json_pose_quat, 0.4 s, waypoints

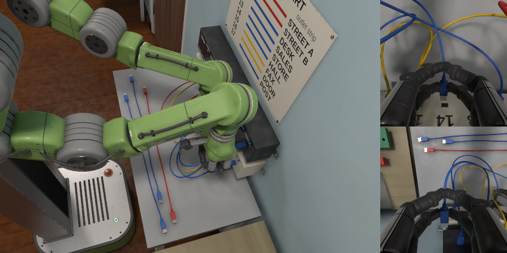R 462 -256 256, 0 0 -100, 0 100 0, 0, tips 19 -2 146, 18 7 146, -18 12 146, -18 -11 146. L 518 -67 121, 0 0 -100, 1 100 0, 0, tips 19 4 147, 18 -4 147, -18 -11 146, -18 12 146. Base. Camera 254 -530 925, 23 49 -84, 95 -29 10
{"right": {"position": [0.462, -0.256, 0.256], "rotation": [0.001, -0.002, -1.000, 0.000], "gripper": 0.000, "thumb": [0.019, -0.002, 0.146], "index": [0.018, 0.007, 0.146], "middle": [-0.018, 0.012, 0.146], "ring": [-0.018, -0.011, 0.146]}, "left": {"position": [0.518, -0.067, 0.121], "rotation": [0.002, -0.004, -1.000, -0.001], "gripper": 0.000, "thumb": [0.019, 0.004, 0.147], "index": [0.018, -0.004, 0.147], "middle": [-0.018, -0.011, 0.146], "ring": [-0.018, 0.012, 0.146]}, "base": [0.000, 0.000, 0.000]}

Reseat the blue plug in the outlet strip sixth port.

{"right": {"position": [0.462, -0.256, 0.257], "thumb": [0.019, 0.028, 0.124], "index": [0.018, -0.036, 0.113], "middle": [-0.018, -0.031, 0.115], "ring": [-0.018, 0.032, 0.115]}, "left": {"position": [0.524, -0.064, 0.116], "rotation": [-0.002, -0.003, -1.000, 0.000], "thumb": [0.019, -0.028, 0.123], "index": [0.018, 0.040, 0.110], "middle": [-0.018, 0.032, 0.115], "ring": [-0.018, -0.031, 0.115]}, "base": [-0.001, 0.000, 0.000]}
